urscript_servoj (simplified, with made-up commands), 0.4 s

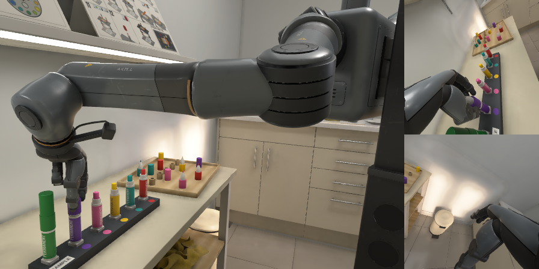R joints 48 146 -79 130 -48 22 159, 380 -424 282, 0 -1 -100, 100 -1 0, 96, tips 17 -13 122, 29 106 123, 6 107 125, -18 107 121. L joints -40 61 37 98 101 -67 -57, 317 607 119, -1 0 -100, -87 49 1, 26, tips 17 -26 123, 25 -69 124, 6 -67 124, -13 -42 57. Torso joints 685. Base. Camera -230 813 358, 69 -70 -18, -71 -71 4
right: servoj([0.8325, 2.5561, -1.3728, 2.2658, -0.8453, 0.3784, 2.7672])
right: rq_move(0)
right: set_thumb([0.017, -0.013, 0.122])
right: set_index([0.029, 0.106, 0.123])
right: set_middle([0.006, 0.107, 0.125])
right: set_ring([-0.018, 0.107, 0.121])
left: servoj([-0.7008, 1.0670, 0.6507, 1.7034, 1.7621, -1.1775, -0.9928])
left: rq_move(187)
left: set_thumb([0.017, -0.026, 0.123])
left: set_index([0.025, -0.069, 0.124])
left: set_middle([0.006, -0.067, 0.124])
left: set_ring([-0.013, -0.042, 0.057])
set_torso([0.685])
set_base([0.000, 0.000, 0.0000])

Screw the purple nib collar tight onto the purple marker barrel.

right: servoj([0.8301, 2.5540, -1.3717, 2.2655, -0.8467, 0.3760, 2.7689])
left: servoj([-0.7776, 0.8246, 0.6080, 2.0350, 0.9974, -0.9467, 0.1045])
left: rq_move(182)
left: set_thumb([0.017, -0.025, 0.123])
left: set_middle([0.006, -0.069, 0.124])
left: set_ring([-0.013, -0.040, 0.065])
set_base([0.000, 0.000, -0.0005])
